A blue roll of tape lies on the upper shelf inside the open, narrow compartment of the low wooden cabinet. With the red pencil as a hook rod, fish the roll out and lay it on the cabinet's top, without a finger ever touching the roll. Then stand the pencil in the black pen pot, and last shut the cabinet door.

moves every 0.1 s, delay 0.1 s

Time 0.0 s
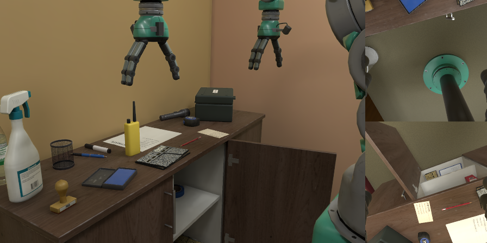C516 R575526532500600500422500437126t500425646i512574647m488574647e621432495 L481527451500600500578500563126t500575645i512426647m488426647e521432409

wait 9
R499501500500501500500
R496504503500504499500t500506500i500494500m500494500
R491509507499509499500t500512500i500489500m500489500
R484516512499518498500t500511500i500489500m500489500
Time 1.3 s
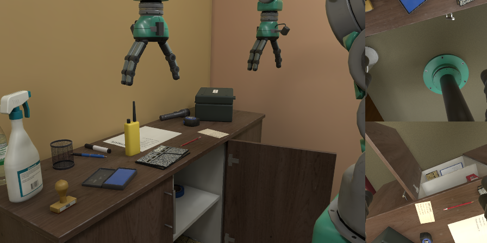C516 R574527533501600500420500441124t500429646i512570647m488570647e620432496 L481527451500600500578500563126t500575645i512426647m488426647e521432409

R478522516499526498500t500509499i500490499m500490499
R475528519499533497500t500507500i500489500m500489500
R474531519499538497500t500506500i500489500m500489500
R475529518500540497500t500506500i500488500m500488500
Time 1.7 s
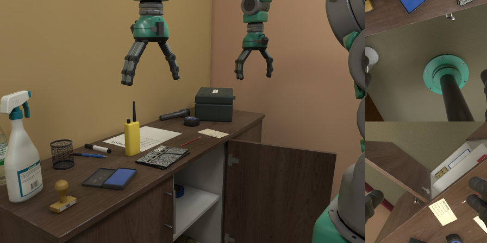C516 R565537540504600496402503478097t500441646i512555647m488555647e606438502 L481527451500600500578500563126t500575645i512426647m488426647e521432409

R478527515501540497500t500506500i500489498m500489498
R481527513501540497500t500507500i500489493m500489493
R482524513502539497500t500508500i500488487m500488487
R483524512502539497500t500509497i500488486m500488486
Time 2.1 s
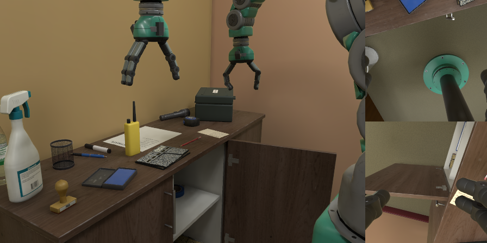C516 R556549547506600493407508537074t500449646i512540642m488540642e591448510 L481527451500600500578500563126t500575645i512426647m488426647e521432409

R484522511503540497500t500509494i500489491m500489491
R484522510503540497500t500509491i500489496m500489496
R484521510503539498500t500510488i500490499m500490499
R485521510503539498500t500511489i500494499m500494499
